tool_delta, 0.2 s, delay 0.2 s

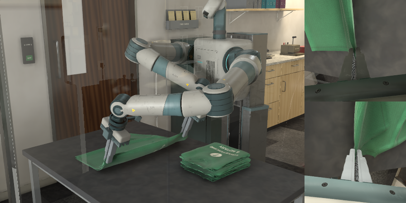R 140 545 1600, -27 91 31, -61 -41 68, 4. L -185 546 1309, -27 91 30, 61 41 -68, 4. Base. Camera 610, 0 23 97, 100 2 0

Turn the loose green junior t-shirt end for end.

R500460511501500500496 L500540509500500500496 B500500500
